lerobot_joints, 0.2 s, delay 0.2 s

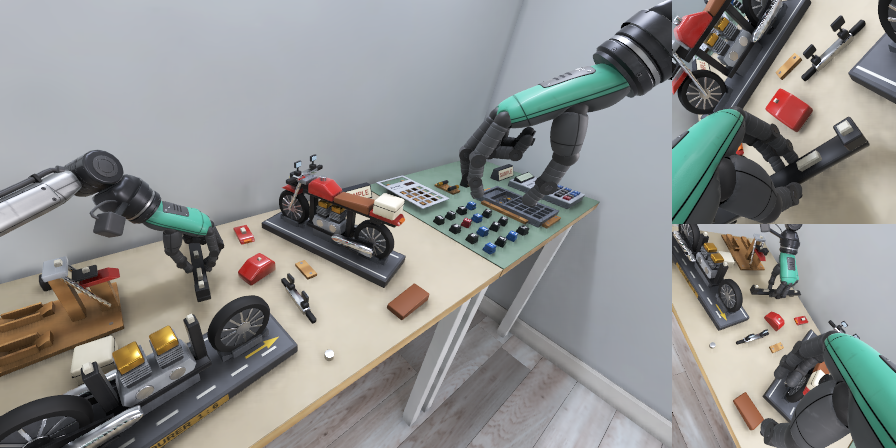R joints 130 80 -81 104 120 -86 -23, 467 -300 291, 0 1 -100, 57 82 0, 42, tips 15 18 124, 24 75 125, 6 75 125, -10 40 66, -21 39 59. L joints 95 26 -74 54 103 -68 -54, 687 99 47, 4 1 -100, -25 97 0, 16, tips 15 -31 124, 24 -62 126, 6 -63 125, -10 -41 56, -22 -42 51. Torso joints 134. Base. Camera 216 -24 428, 81 -24 -54, -24 -97 7
{"right_j1.pos": 130.2, "right_j2.pos": 79.9, "right_j3.pos": -81.1, "right_j4.pos": 104.3, "right_j5.pos": 119.5, "right_j6.pos": -86.4, "right_j7.pos": -22.6, "right_grip.pos": 43, "right_thumb_x.pos": 15.3, "right_thumb_y.pos": 18.3, "right_thumb_z.pos": 124.1, "right_index_x.pos": 23.6, "right_index_y.pos": 74.7, "right_index_z.pos": 125.4, "right_middle_x.pos": 6.1, "right_middle_y.pos": 75.2, "right_middle_z.pos": 125.2, "right_ring_x.pos": -9.8, "right_ring_y.pos": 40.1, "right_ring_z.pos": 66.1, "right_little_x.pos": -21.5, "right_little_y.pos": 39.3, "right_little_z.pos": 59.3, "left_j1.pos": 94.9, "left_j2.pos": 25.7, "left_j3.pos": -73.5, "left_j4.pos": 53.9, "left_j5.pos": 103.0, "left_j6.pos": -68.2, "left_j7.pos": -54.4, "left_grip.pos": 17, "left_thumb_x.pos": 14.8, "left_thumb_y.pos": -30.8, "left_thumb_z.pos": 124.2, "left_index_x.pos": 24.4, "left_index_y.pos": -61.6, "left_index_z.pos": 125.7, "left_middle_x.pos": 5.7, "left_middle_y.pos": -62.6, "left_middle_z.pos": 124.9, "left_ring_x.pos": -9.7, "left_ring_y.pos": -41.4, "left_ring_z.pos": 56.4, "left_little_x.pos": -21.8, "left_little_y.pos": -41.9, "left_little_z.pos": 51.2, "t1.pos": 133.9, "forward.pos": 0.0, "left.pos": 0.0, "turn_left.pos": 0.0}

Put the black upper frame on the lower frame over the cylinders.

{"right_j1.pos": 130.2, "right_j2.pos": 80.0, "right_j3.pos": -81.1, "right_j4.pos": 104.5, "right_j5.pos": 119.5, "right_j6.pos": -86.3, "right_j7.pos": -22.5, "right_grip.pos": 44, "right_thumb_x.pos": 15.0, "right_thumb_y.pos": 17.8, "right_thumb_z.pos": 123.9, "right_index_x.pos": 23.7, "right_index_y.pos": 74.6, "right_index_z.pos": 125.4, "right_middle_x.pos": 6.0, "right_middle_y.pos": 75.2, "right_middle_z.pos": 125.2, "right_ring_x.pos": -9.8, "right_ring_y.pos": 40.1, "right_ring_z.pos": 66.3, "right_little_x.pos": -21.3, "right_little_y.pos": 39.3, "right_little_z.pos": 59.3, "left_j1.pos": 101.8, "left_j2.pos": 29.0, "left_j3.pos": -74.3, "left_j4.pos": 60.3, "left_j5.pos": 103.6, "left_j6.pos": -71.0, "left_j7.pos": -44.7, "left_grip.pos": 1, "left_thumb_x.pos": 17.8, "left_thumb_y.pos": -55.4, "left_thumb_z.pos": 114.6, "left_index_x.pos": 21.8, "left_index_y.pos": -48.2, "left_index_z.pos": 121.2, "left_middle_x.pos": 5.2, "left_middle_y.pos": -50.6, "left_middle_z.pos": 119.8, "left_ring_x.pos": -10.2, "left_ring_y.pos": -42.0, "left_ring_z.pos": 56.0, "left_little_x.pos": -21.5, "left_little_y.pos": -41.9, "left_little_z.pos": 51.0, "t1.pos": 134.5, "forward.pos": -0.1, "left.pos": 0.1, "turn_left.pos": 0.0}
